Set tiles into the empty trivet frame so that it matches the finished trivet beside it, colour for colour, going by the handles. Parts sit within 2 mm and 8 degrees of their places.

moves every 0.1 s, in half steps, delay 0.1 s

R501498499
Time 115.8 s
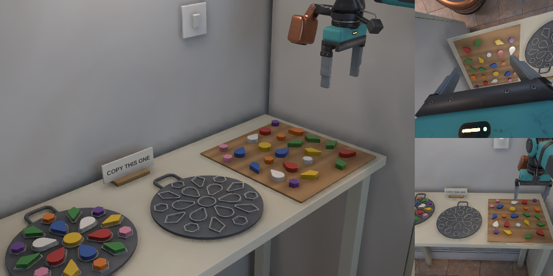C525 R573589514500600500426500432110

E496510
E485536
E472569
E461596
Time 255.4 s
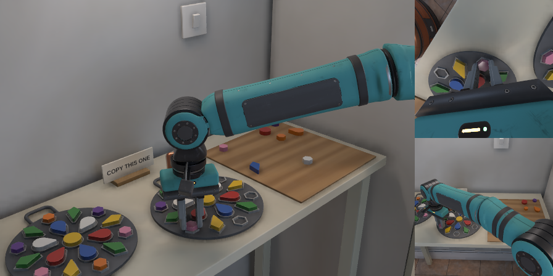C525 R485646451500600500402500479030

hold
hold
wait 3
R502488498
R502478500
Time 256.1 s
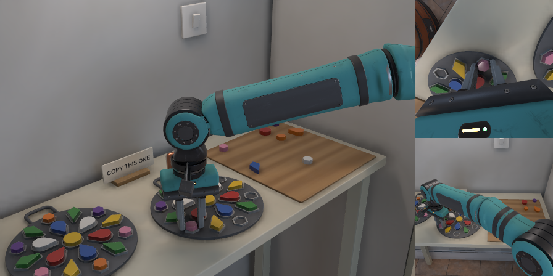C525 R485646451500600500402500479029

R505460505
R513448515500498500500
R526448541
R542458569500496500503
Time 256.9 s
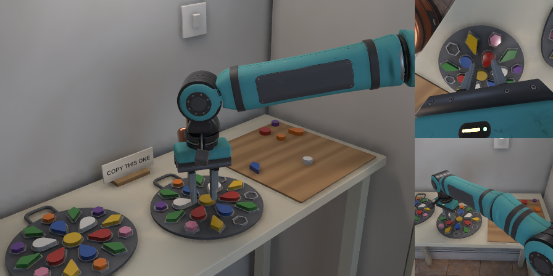C525 R493637465500600500403500476032

R579496633502492501500
R579498634502492501500
R578496633502492499500
R579498633
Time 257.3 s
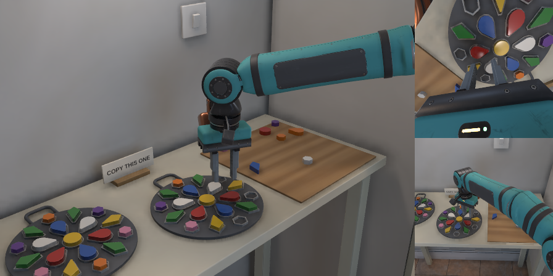C525 R505637486499600500404499471032

R578496633501492498500
R579496633502492501500
R578496633502492501500
R579498633502492501500
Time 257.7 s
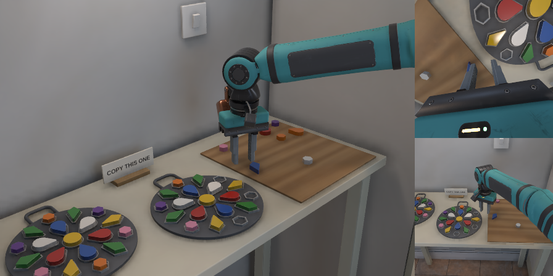C525 R517636507500600499406500467032

R578498632501492498500
R578498634501492498500
R577500633503492499500
R578506633502492501500
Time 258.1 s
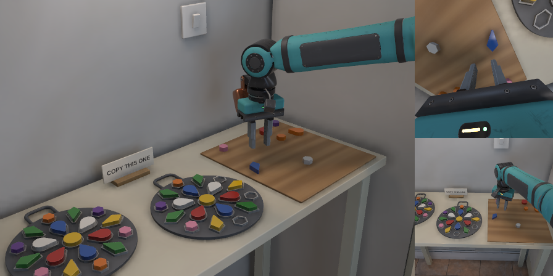C525 R529637529500600499407500463032

R576512631502492501500
R573516625500492500500
R561518605
R547518580503494499500
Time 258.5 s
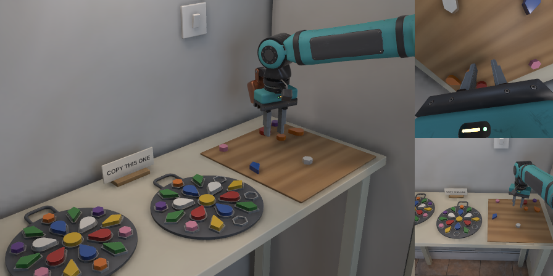C525 R541638550499600499409499459032

R530512549503496499500
R516506523
R507502508
hold
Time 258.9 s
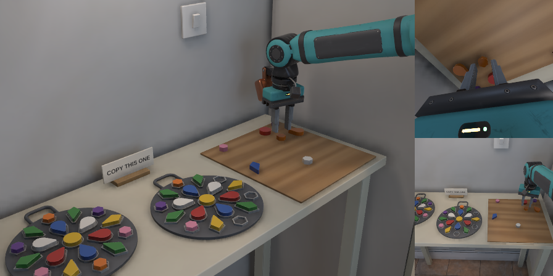C525 R548641560500600500410500457032

hold
hold
R501504498500496500500
R501512498500494500500
R501522498500492500500
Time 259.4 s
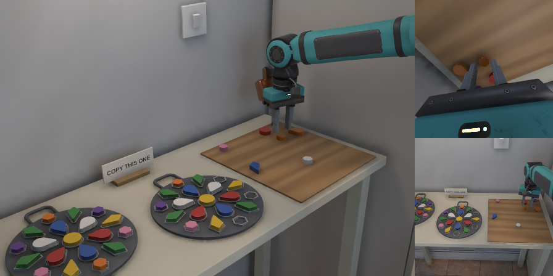C525 R548641561500600500410500456032

R500526500
R500522500
R500516500
hold
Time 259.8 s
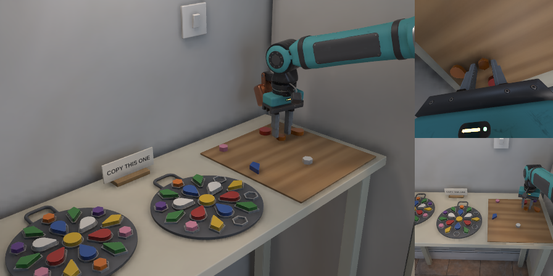C525 R548645561500600500412500453032

hold
hold
R503498499500500500468
hold
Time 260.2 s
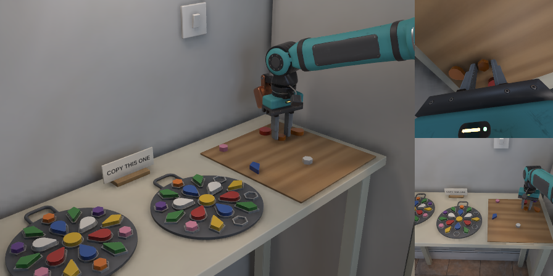C525 R547647561500600500412500453032

hold
R501498498
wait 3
R501490498
R501478498
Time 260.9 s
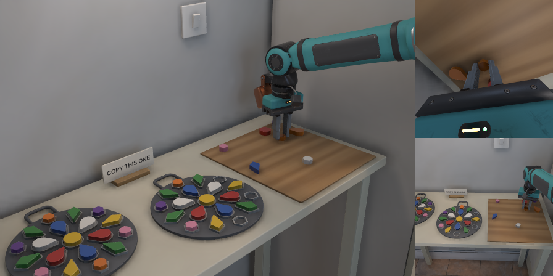C525 R547647561500600500412500453022

R500462491
R495450479
R485450451500504500500
R473458418500506500500
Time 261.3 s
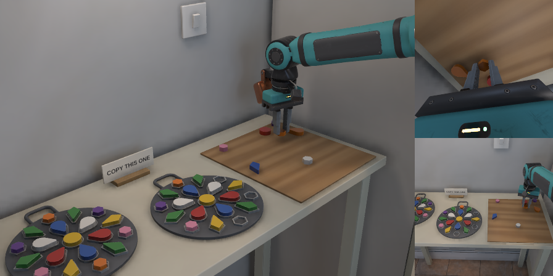C525 R547641559500600500412500453022

R461472385500510500500
R452486361500510500500
R448494349499510502500
R446496344499510502500
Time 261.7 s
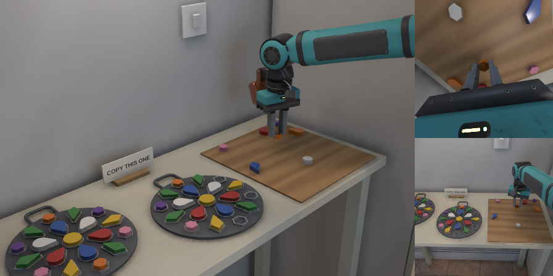C525 R541637541500600501409501458022

R448498341499512502500
R448496341499512502500
R448498341497512501500
R447498343497512501500
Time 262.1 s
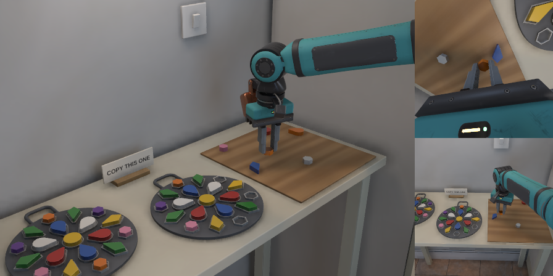C525 R532637516500600501407500464022

R447498342498512499500
R447498342498512499500
R447502342498510499500
R446506343497510501500
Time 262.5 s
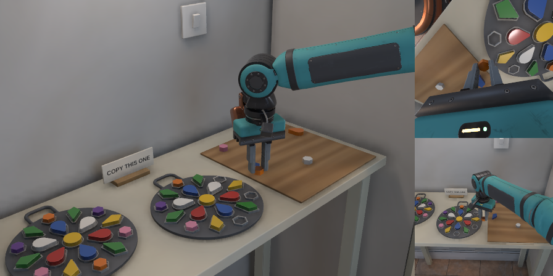C525 R523637491500600501405501470022

R448510345497510501500
R450514352499512502500
R458518376499510502500
R469518405498508501500
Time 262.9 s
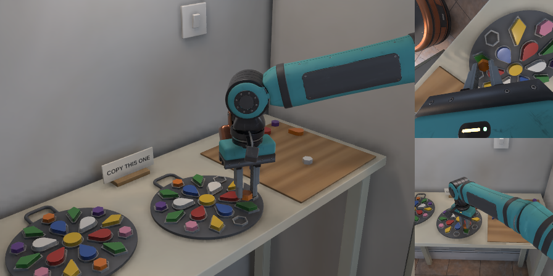C525 R514639466500600501403500475022

R481512442498506501500
R490506471
hold
R501500496
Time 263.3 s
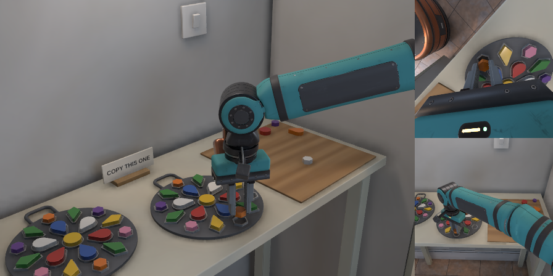C525 R511641456500600500402500479022

hold
hold
hold
R502502500
R502508500
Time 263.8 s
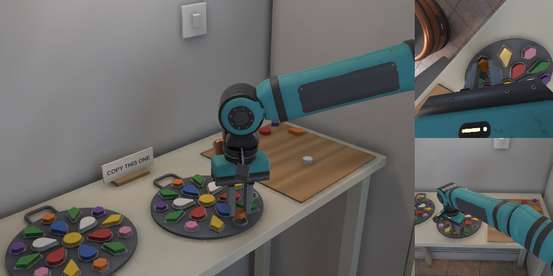C525 R511642456500600500402500479022

R502514500
R502516500
R502516500
R502512500
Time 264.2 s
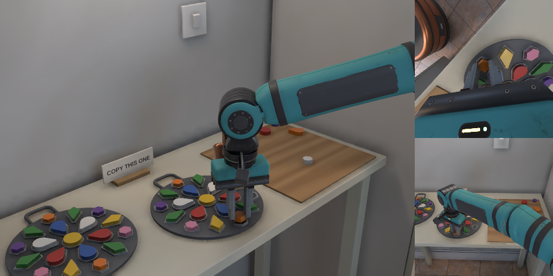C525 R511644456500600500402500479022

R502510500
R502510500
hold
hold
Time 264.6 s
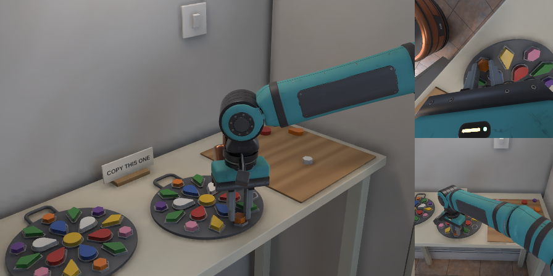C525 R511645456499600500402499479022

R502506498
R502500498
R502492498
R502486498
R502482500
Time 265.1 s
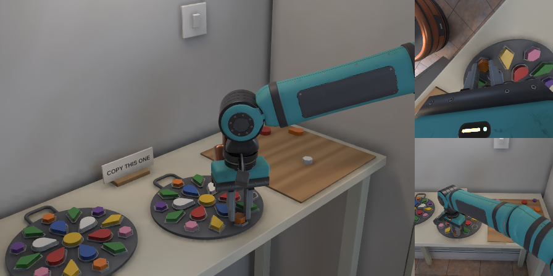C525 R511645456500600500402500479022

R504482501
R504486501
hold
hold
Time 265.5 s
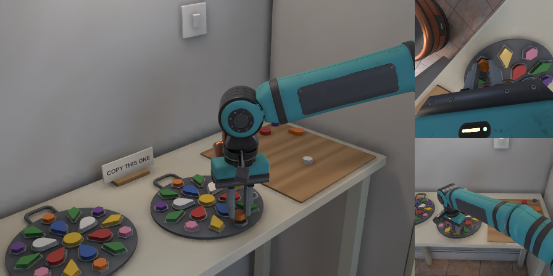C525 R511643456500600500402500479022

hold
R502502500
R502506500
R504512501
R504512501
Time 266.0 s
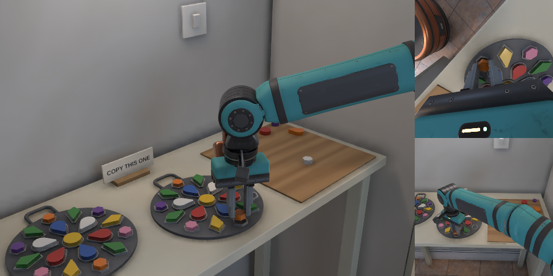C525 R511643456500600500402500479022

R504512501
R502510500
R502508498
R500506498
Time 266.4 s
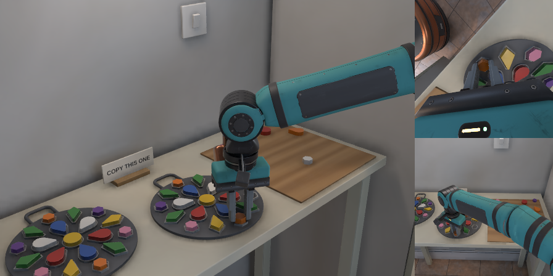C525 R511645456500600500402500479022

hold
hold
R500500500500500500515
R502498500500500500507
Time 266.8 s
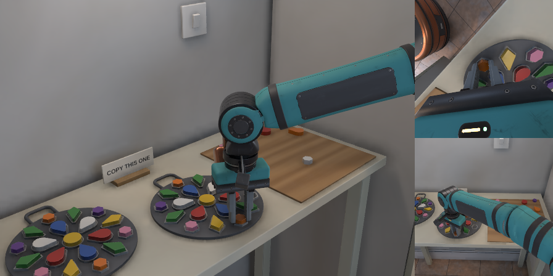C525 R511646456500600500402500479022

hold
R504496501500500502500
hold
hold
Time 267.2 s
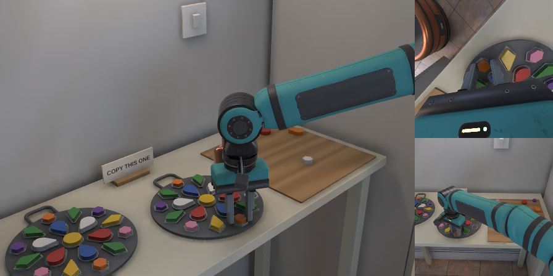C525 R511646456501600500402501479029

hold
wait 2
R502488498
R502478500
R501460506500496500500
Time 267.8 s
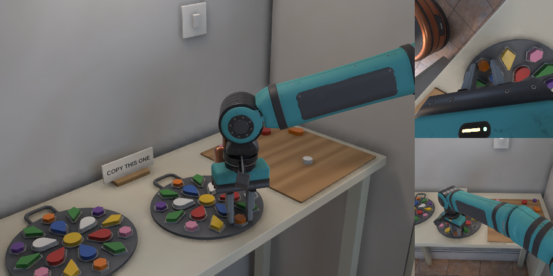C525 R511646456500600500402500479029

R500450518500488500500
R500450547500472500500
R498458578500454500503
R494472609500436500500
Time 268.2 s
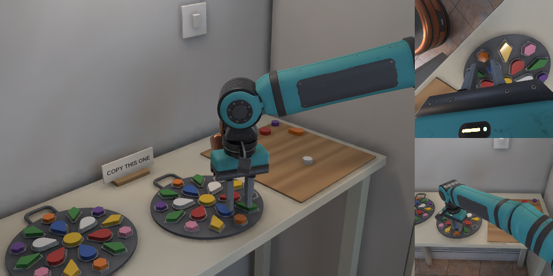C525 R511639460500600500405500470029

R493486631500422500500
R493494644500414500500
R493496650500412500500
R493496650502410501500
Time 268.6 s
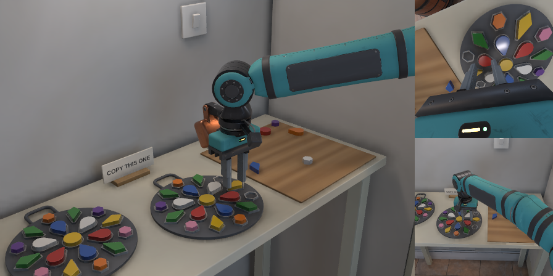C525 R509637481500600499425500433032

R492496651501410501500
R494496650503410500500
R493498652502410499500
R493502653502410499500
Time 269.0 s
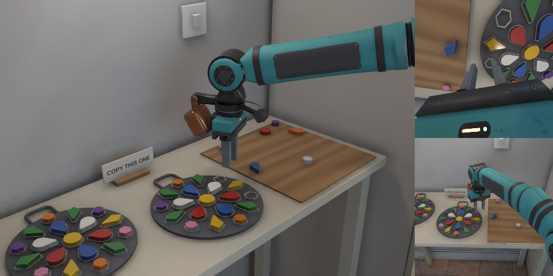C525 R507637505500600500467500406032

R493504652500410500500
R492510649500412500500
R493514640502414500500
R496518618502424500500
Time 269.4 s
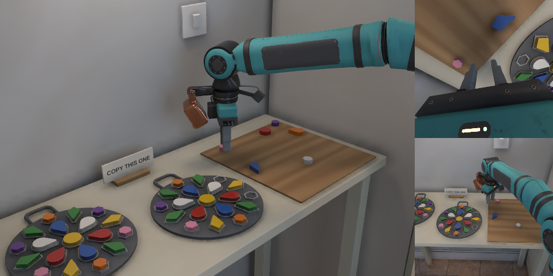C525 R506638530500600499516499401032

R498516590502436500500
R500510555500456500500
R500506529
R502500510500490500500
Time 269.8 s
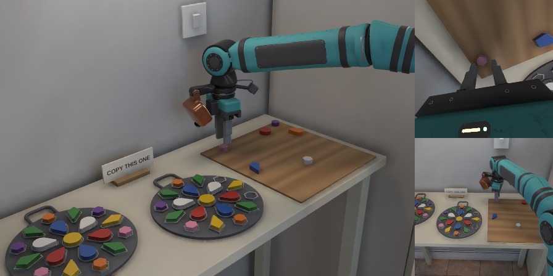C525 R505641544500600500548500412032

hold
hold
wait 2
R503506499502498501500
R503514499
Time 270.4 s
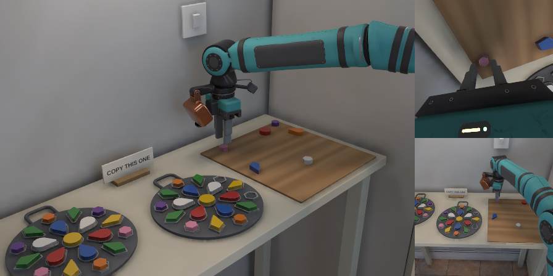C525 R505641544500600500550500414032

R503522499
R503524499500498500500
R503522499
R503516499
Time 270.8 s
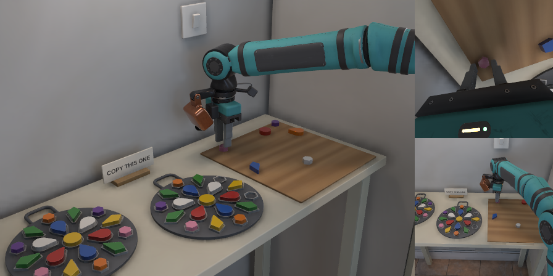C525 R505644544500600501551500414032

hold
hold
hold
R502498501499500502468
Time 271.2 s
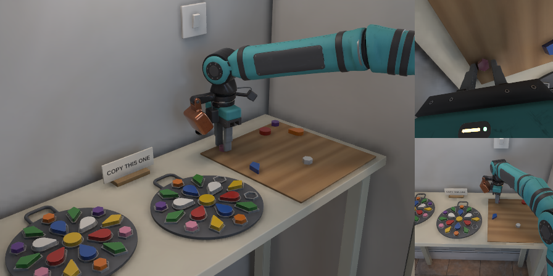C525 R505646544500600500552500414032

hold
hold
hold
hold
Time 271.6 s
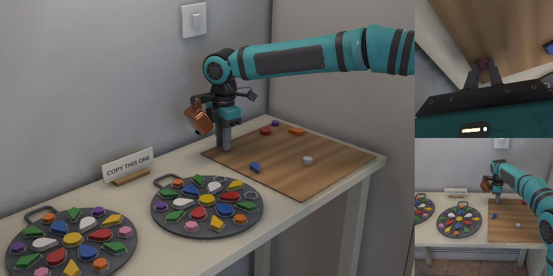C525 R505646544500600500552500414022

hold
R503488499
R504478498
R505462491500502500500
R507452481500506500500
R512452453500518500500
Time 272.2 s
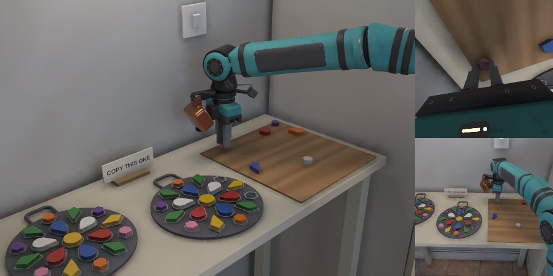C525 R505643544500600500551500414022

R520460423500528500500
R528472389500540500500
R533484369500548500500
R535494356500552500500
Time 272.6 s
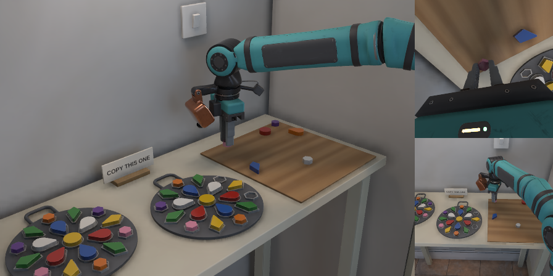C525 R508637531500600500537500407022

R534498353500554500500
R535502352500554500500
R535504352500556502500
R537510353498554502500
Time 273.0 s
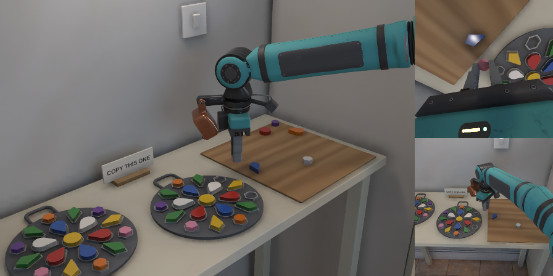C525 R513638508500600501508501400022

R535514359498554502500
R529518383498546500500
R522516411498538500500
R514512446498526500500
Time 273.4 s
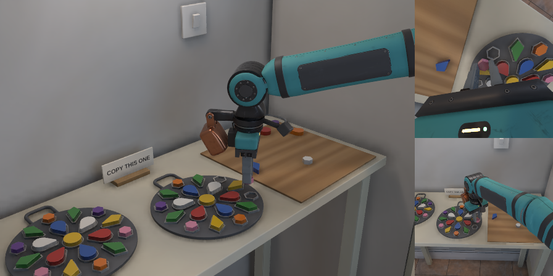C525 R518640486500600501479501402022

R508506473
R505500488500508500500
hold
hold
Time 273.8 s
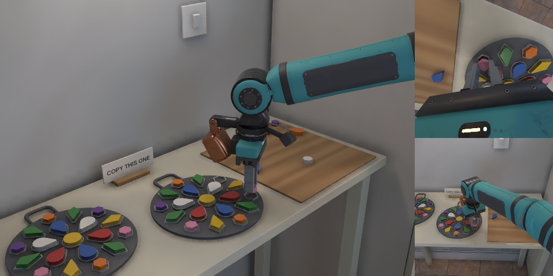C525 R519642481500600500470500405022

R502498499500500500500
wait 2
R503502501
R504508501
R504512501
